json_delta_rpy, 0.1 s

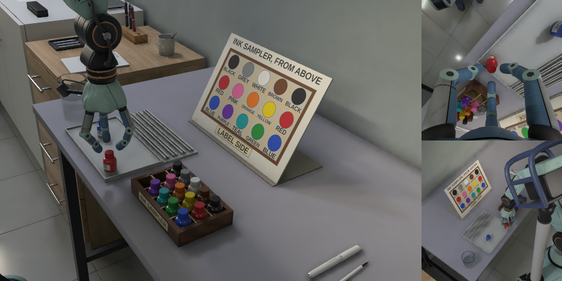R 353 131 831, 1 0 -100, 71 70 0, 35, tips 0 -26 146, 22 13 147, -22 12 146. Base. Camera 479 -731 1343, 10 86 -51, 100 -9 4

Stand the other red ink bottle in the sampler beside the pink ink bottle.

{}
